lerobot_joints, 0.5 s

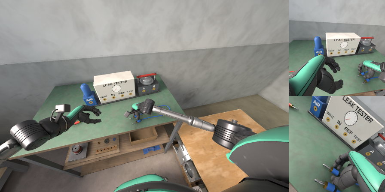R joints 35 36 -58 103 21 -62 49, 485 -75 835, 0 6 -100, 98 21 1, 24, tips 14 26 124, 24 65 125, 6 66 125, -10 40 66, -21 39 59. L joints 12 65 -29 134 38 -46 82, 419 119 985, 10 -64 -76, -99 -15 0, 27, tips 15 -26 124, 23 -68 125, 6 -68 125, -10 -40 66, -21 -39 60. Torso joints 322. Base. Camera 103 -22 1383, 70 -20 -69, -26 -96 1
{"right_j1.pos": 35.5, "right_j2.pos": 36.1, "right_j3.pos": -58.0, "right_j4.pos": 103.1, "right_j5.pos": 21.2, "right_j6.pos": -61.8, "right_j7.pos": 48.5, "right_grip.pos": 25, "right_thumb_x.pos": 14.3, "right_thumb_y.pos": 26.3, "right_thumb_z.pos": 124.3, "right_index_x.pos": 23.7, "right_index_y.pos": 65.0, "right_index_z.pos": 125.4, "right_middle_x.pos": 5.9, "right_middle_y.pos": 65.6, "right_middle_z.pos": 125.0, "right_ring_x.pos": -9.9, "right_ring_y.pos": 39.9, "right_ring_z.pos": 66.4, "right_little_x.pos": -21.3, "right_little_y.pos": 39.2, "right_little_z.pos": 59.1, "left_j1.pos": 12.1, "left_j2.pos": 65.1, "left_j3.pos": -29.2, "left_j4.pos": 134.3, "left_j5.pos": 37.9, "left_j6.pos": -45.6, "left_j7.pos": 82.1, "left_grip.pos": 28, "left_thumb_x.pos": 15.2, "left_thumb_y.pos": -25.6, "left_thumb_z.pos": 124.1, "left_index_x.pos": 23.5, "left_index_y.pos": -67.7, "left_index_z.pos": 125.2, "left_middle_x.pos": 6.4, "left_middle_y.pos": -68.0, "left_middle_z.pos": 124.8, "left_ring_x.pos": -10.0, "left_ring_y.pos": -40.0, "left_ring_z.pos": 66.3, "left_little_x.pos": -21.1, "left_little_y.pos": -38.8, "left_little_z.pos": 59.6, "t1.pos": 322.0, "forward.pos": 0.0, "left.pos": 0.0, "turn_left.pos": 0.0}

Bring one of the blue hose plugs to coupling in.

{"right_j1.pos": 36.1, "right_j2.pos": 36.6, "right_j3.pos": -59.1, "right_j4.pos": 103.1, "right_j5.pos": 21.3, "right_j6.pos": -61.4, "right_j7.pos": 49.3, "right_grip.pos": 0, "right_thumb_x.pos": 15.7, "right_thumb_y.pos": 40.8, "right_thumb_z.pos": 121.8, "right_index_x.pos": 23.2, "right_index_y.pos": 58.1, "right_index_z.pos": 124.0, "right_middle_x.pos": 6.0, "right_middle_y.pos": 55.7, "right_middle_z.pos": 123.8, "right_ring_x.pos": -9.9, "right_ring_y.pos": 39.9, "right_ring_z.pos": 64.4, "right_little_x.pos": -21.2, "right_little_y.pos": 39.1, "right_little_z.pos": 58.1, "left_j1.pos": 12.2, "left_j2.pos": 65.1, "left_j3.pos": -29.2, "left_j4.pos": 134.3, "left_j5.pos": 38.0, "left_j6.pos": -45.7, "left_j7.pos": 82.0, "left_grip.pos": 29, "left_thumb_x.pos": 15.2, "left_thumb_y.pos": -24.8, "left_thumb_z.pos": 123.9, "left_index_x.pos": 23.2, "left_index_y.pos": -68.1, "left_index_z.pos": 125.3, "left_middle_x.pos": 6.4, "left_middle_y.pos": -68.0, "left_middle_z.pos": 124.8, "left_ring_x.pos": -10.2, "left_ring_y.pos": -40.2, "left_ring_z.pos": 65.7, "left_little_x.pos": -20.8, "left_little_y.pos": -38.8, "left_little_z.pos": 59.7, "t1.pos": 321.7, "forward.pos": 0.0, "left.pos": -0.1, "turn_left.pos": 0.0}
